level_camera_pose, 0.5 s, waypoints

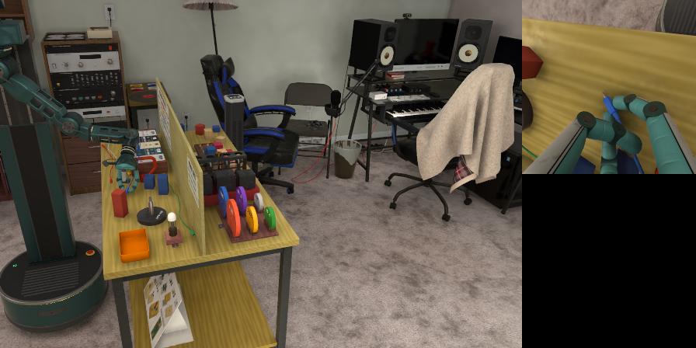R -576 950 1705, -1 94 -34, 3 34 94, 24, tips 0 30 107, 13 8 152, -13 8 152. Base. Camera 1792, 1 45 89, 100 -3 0
R356737676499594466503534594024t500500500i500500500m500500500 B500500500

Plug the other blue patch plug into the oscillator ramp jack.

R356737676499594466503534594006i486491491m514491490
